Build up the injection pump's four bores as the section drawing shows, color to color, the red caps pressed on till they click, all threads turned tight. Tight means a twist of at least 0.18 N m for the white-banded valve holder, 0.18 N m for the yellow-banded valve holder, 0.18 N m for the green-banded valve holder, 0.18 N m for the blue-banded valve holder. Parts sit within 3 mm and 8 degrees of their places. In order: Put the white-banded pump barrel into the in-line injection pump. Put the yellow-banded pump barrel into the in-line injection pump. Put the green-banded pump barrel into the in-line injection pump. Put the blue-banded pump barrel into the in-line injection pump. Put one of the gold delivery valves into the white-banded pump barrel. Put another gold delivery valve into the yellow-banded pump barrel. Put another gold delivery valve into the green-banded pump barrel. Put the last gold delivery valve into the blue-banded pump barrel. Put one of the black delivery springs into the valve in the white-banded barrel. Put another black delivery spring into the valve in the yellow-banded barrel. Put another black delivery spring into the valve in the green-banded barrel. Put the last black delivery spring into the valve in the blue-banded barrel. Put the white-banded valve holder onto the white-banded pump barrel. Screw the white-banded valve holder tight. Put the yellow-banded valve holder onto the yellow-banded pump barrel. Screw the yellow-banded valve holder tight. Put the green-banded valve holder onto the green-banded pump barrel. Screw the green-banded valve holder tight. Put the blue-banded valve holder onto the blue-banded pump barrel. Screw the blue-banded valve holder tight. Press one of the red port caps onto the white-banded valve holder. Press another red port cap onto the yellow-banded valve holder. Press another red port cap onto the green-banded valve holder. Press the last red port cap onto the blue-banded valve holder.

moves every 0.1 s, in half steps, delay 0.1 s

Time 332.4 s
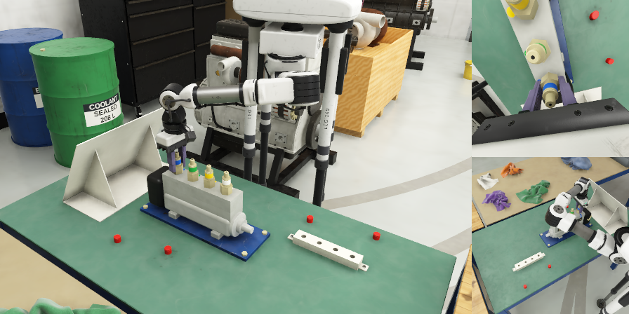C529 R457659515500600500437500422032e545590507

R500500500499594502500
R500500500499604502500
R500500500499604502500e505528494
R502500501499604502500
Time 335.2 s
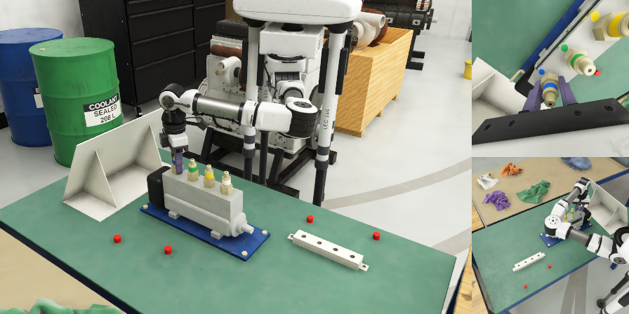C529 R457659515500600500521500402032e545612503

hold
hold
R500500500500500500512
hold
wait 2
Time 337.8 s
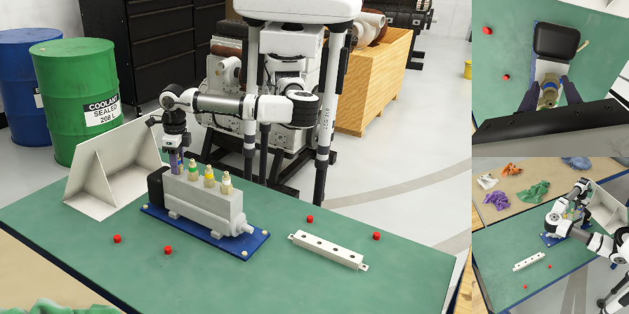C529 R457659515500600500498500600044e546603504

R500500500500394500500e499492502
R500500500500392500500
R500498500500392500500
R500498500500394500500
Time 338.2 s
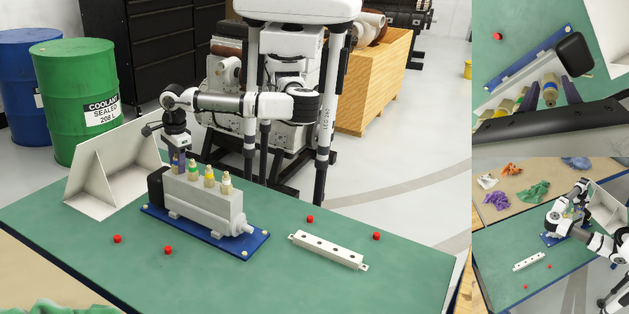C529 R457659515500600500426500568044e546600505

R500500500501394498500
R500500500501394498500
R500500500500394500500
R500500500500394500500
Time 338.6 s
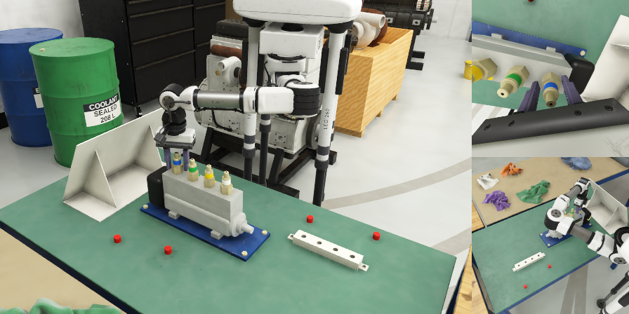C529 R457659515500600500400500494044e546595506

R500500500500400500500
R500500500500438500500e499492502
R500500500500478500500
hold
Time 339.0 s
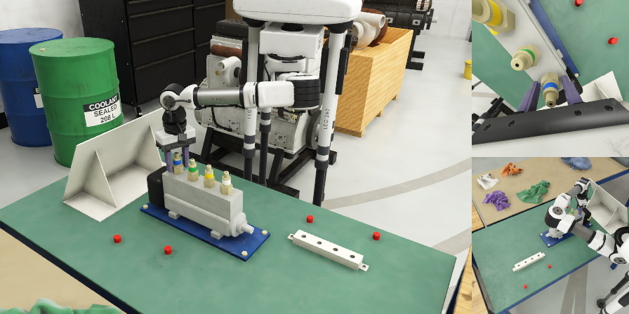C529 R457659515500600500420500441044e546593506

R500500500500500500460
R500500500500500500460
R500500500500500500460
R500500500500500500460
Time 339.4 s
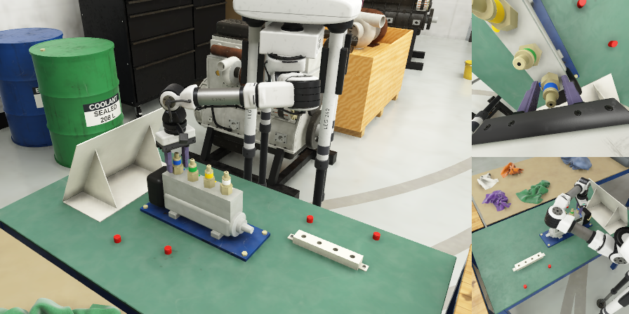C529 R457659515500600500420500440033e546593506

hold
hold
R500500500500508500500
R500500500500546500500
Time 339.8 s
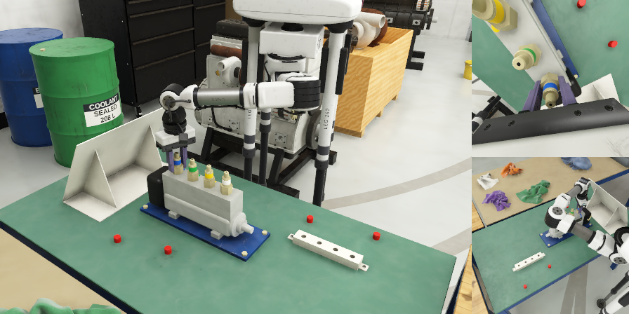C529 R457659515500600500419500442032e546593506

R500500500500586500500
R502500501500602500500
R502500501500606500500
R502500501500606500500
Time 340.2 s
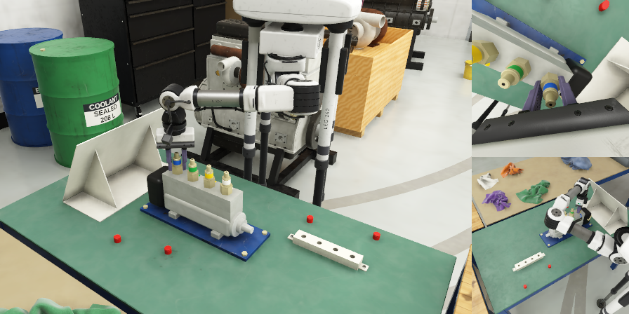C529 R457659515500600500400500509032e546597505

R502500501500606500500e500526496
R502500501500608500500
R502500501500608500500
R502500501499606502500
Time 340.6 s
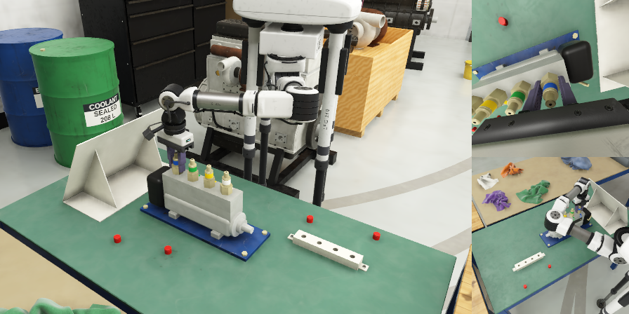C529 R457659515500600500438500578032e545601504

R502500501501606503500
R502500501502606501500
R502500501500606500500
R502500501500606500500
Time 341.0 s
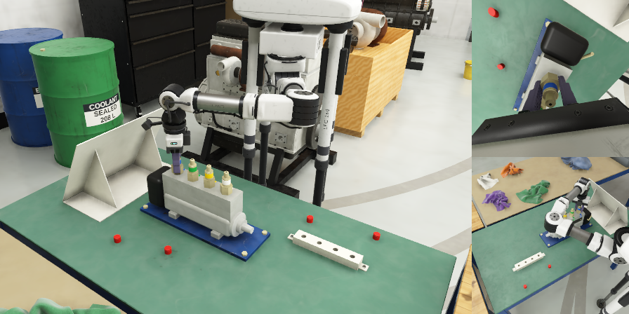C529 R457659515500600500512500599032e545604504

R502500501500608500500
R502500501500608500500e503520497
R503500499500606500500
R503500499500606500500
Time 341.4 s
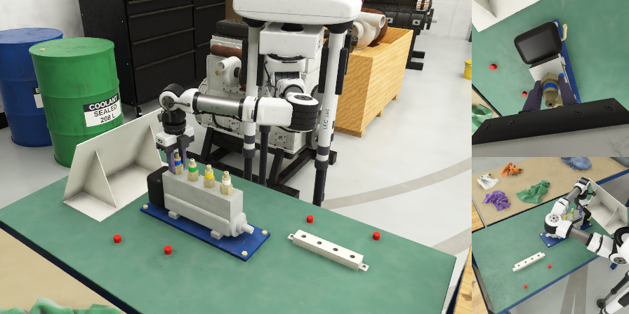C529 R457659515500600500580500560032e545608504

R503500499500606500500
R502500501500606500500
R502500501502608501500
R502500501502608501500
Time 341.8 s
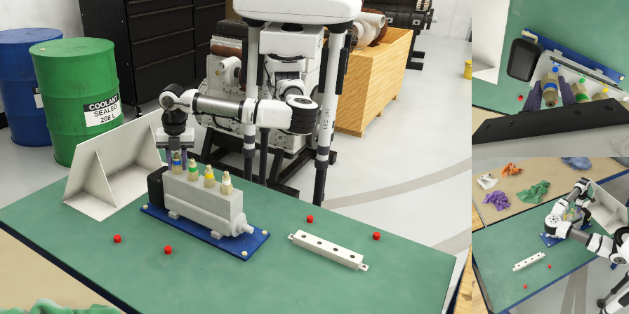C529 R457659515500600500599500483032e545609503

R501500498499606502500
R500500500499606502500e503514499
R500500500499606502500
R500500500501606503500
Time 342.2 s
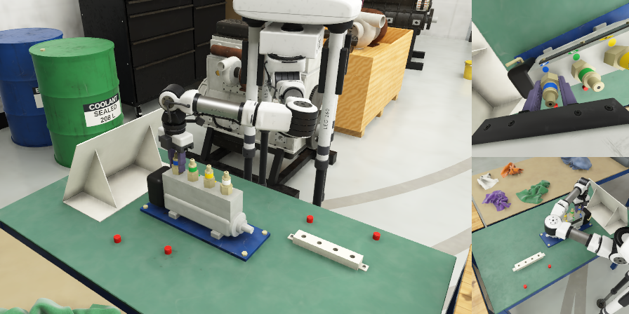C529 R457659515500600500557500418032e545612503

R500500500501600503500
R500500500500562500500
R500500500500522500500
hold
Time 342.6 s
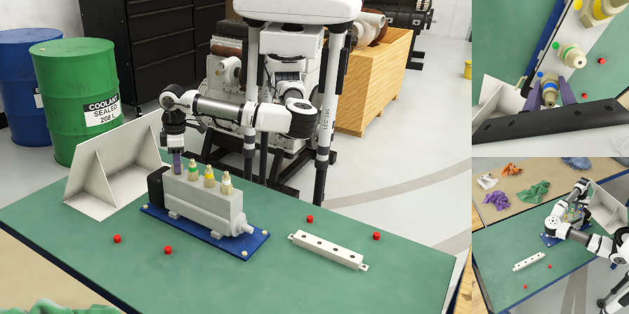C529 R457659515500600500512500401032e545612503

hold
R500500500500500500512
hold
hold
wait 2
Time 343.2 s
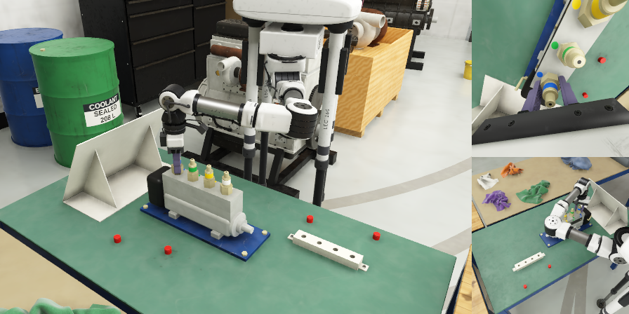C529 R457659515500600500512500401044e545612503

hold
R500500500500492500500
R500500500500456500500
R500500500500416500500e500502500
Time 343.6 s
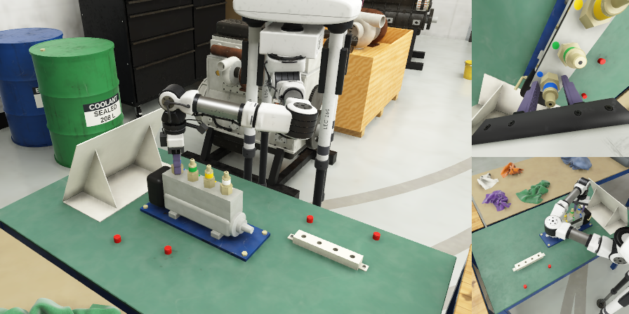C529 R457659515500600500526500403044e545612503

R500500500500396500500
R500500500500394500500
R500500500500394500500
R500500500502394501500
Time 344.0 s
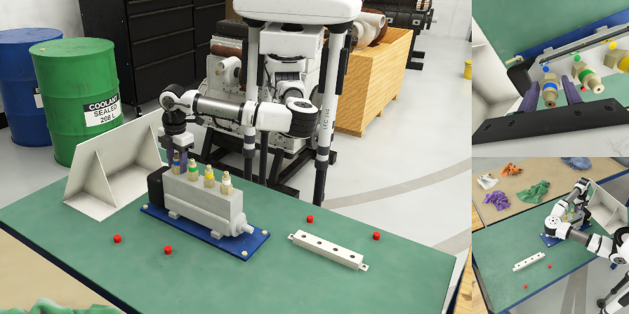C529 R457659515500600500587500450044e545611503

R500500500502392501500
R500500500501392498500
R500500500501394498500
R500500500500394500500
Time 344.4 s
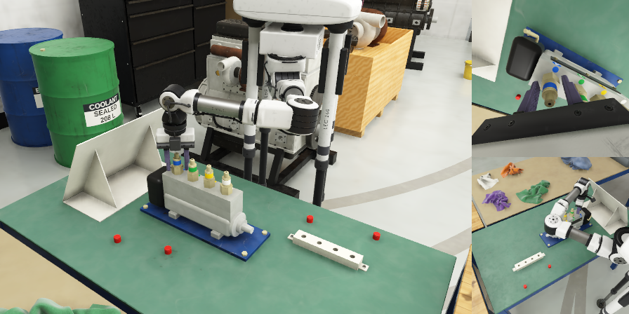C529 R457659515500600500596500528044e545608504

R500500500500394500500e502492501
R500500500501394498500
R500500500501394498500
R500500500500394500500
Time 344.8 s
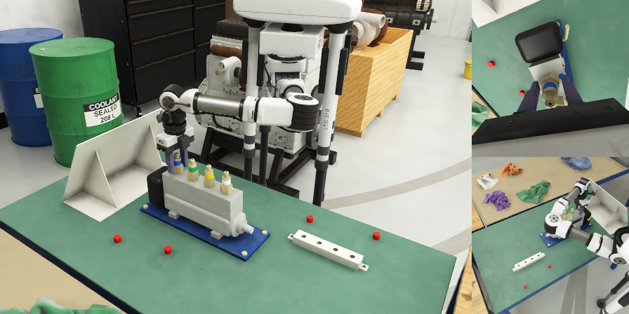C529 R457659515500600500546500589044e545606504

R500500500500392500500e502492501
R500500500500392500500
R500500500500394500500
R500500500500394500500
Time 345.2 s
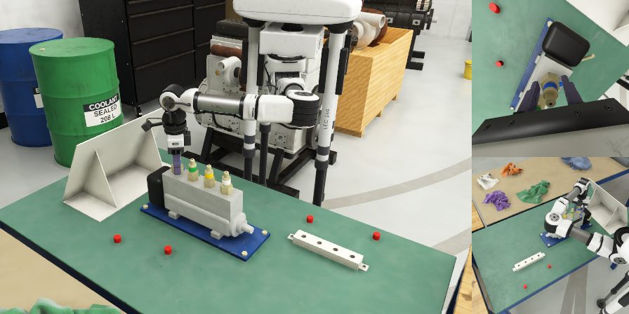C529 R457659515500600500468500595044e546603504

R500500500501394498500
R500500500501394498500
R500498500500392500500
R500498500500392500500e501486503
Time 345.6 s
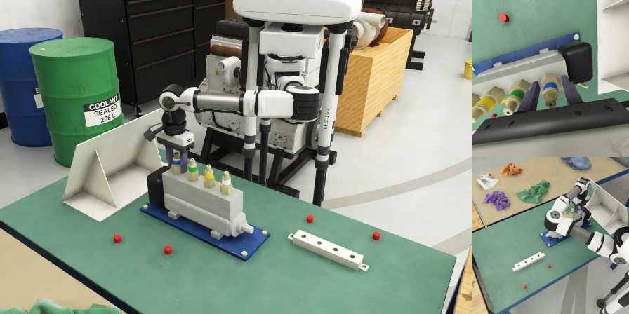C529 R457659515500600500409500542044e546599505

R500500500500394500500
R500502500501394498500
R500500500501394498500
R500498500500400500500
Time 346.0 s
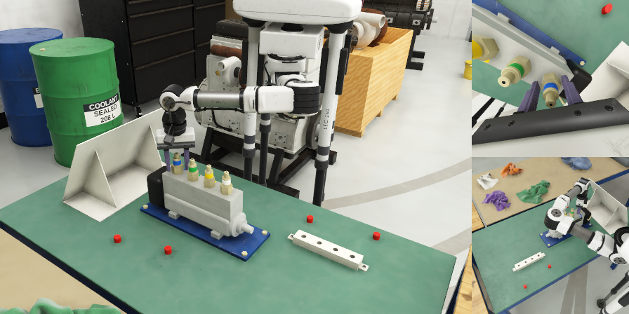C529 R457659515500600500407500464044e546595506

R500500500500438500500
R500500500500478500500
R500500500
R500500500500500500460
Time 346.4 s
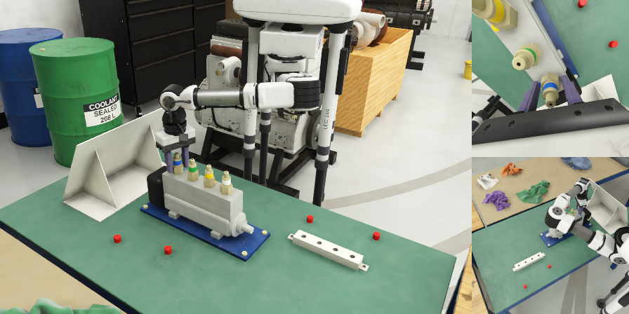C529 R457659515500600500420500439044e546593506

R500500500500502500460
R500500500500502500460
R500500500500500500462
hold
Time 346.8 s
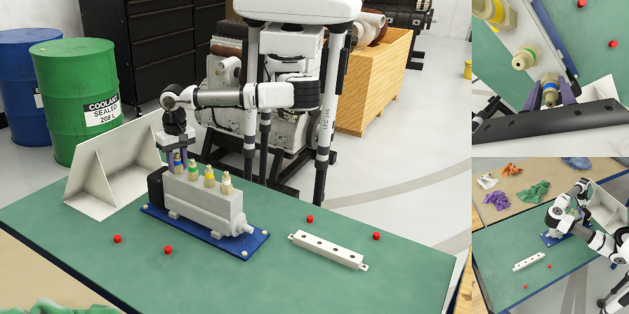C529 R457659515500600500420500440032e546593506

hold
R500500500500508500500
R500500500500544500500e500516496
R502500501500584500500
R502500501500604500500
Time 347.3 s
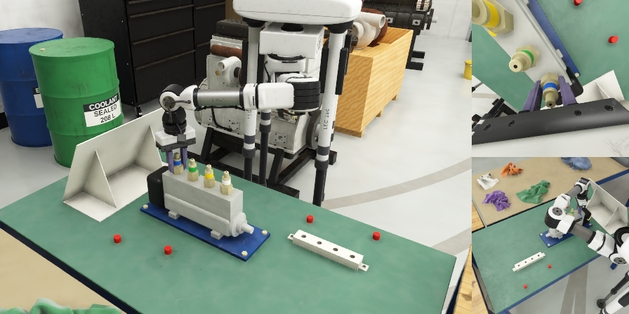C529 R457659515500600500409500459032e546596505

R502500501500608500500
R502500501500606500500
R502500501499606502500
R502500501499608502500
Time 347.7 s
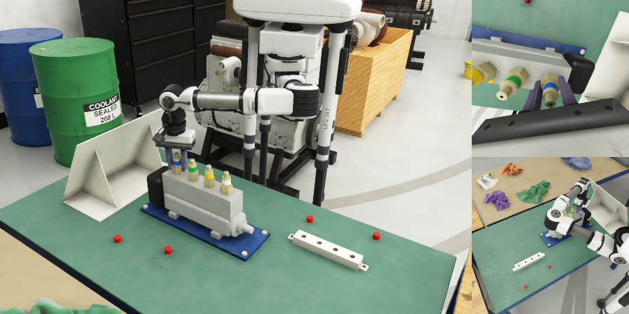C529 R457659515500600500407500537032e546599505

R502500501500608500500e502524496
R502500501500606500500
R502500501500606500500
R502500501502608501500
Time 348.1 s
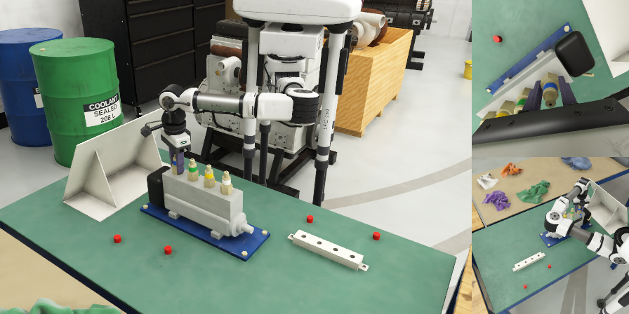C529 R457659515500600500463500593032e545604504

R502500501502608501500
R502500501502606501500
R502500501502606501500
R502500501501608503500
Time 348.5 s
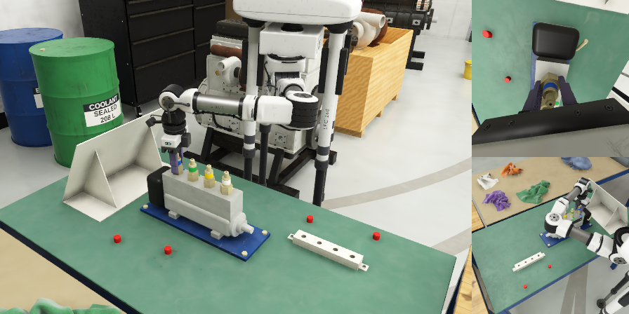C529 R457659515500600500541500591032e545606504

R502500501501608503500
R502500501500606500500
R502500501500606500500e501516498
R502500501500608500500
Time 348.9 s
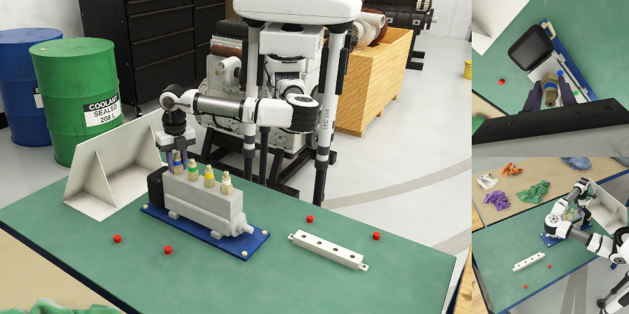C529 R457659515500600500594500533032e545609504

R502500501500608500500
R502500501499606502500
R502500501499606502500
R500500500499608502500
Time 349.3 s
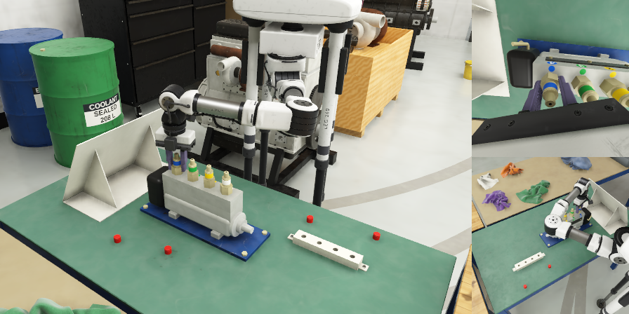C529 R457659515500600500589500455032e545611503

R500500500500608500500e498516499
R500500500499606502500
R500500500501600503500
R500500500502562501500
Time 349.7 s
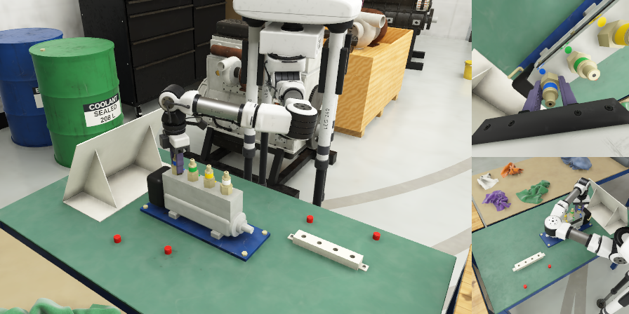C529 R457659515500600500530500405032e545613503

R500500500500522500500
hold
hold
R500500500500500500512
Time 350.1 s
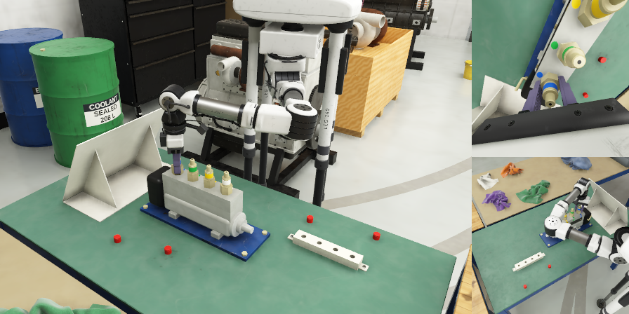C529 R457659515500600500511500401032e545613503

hold
hold
hold
hold
hold
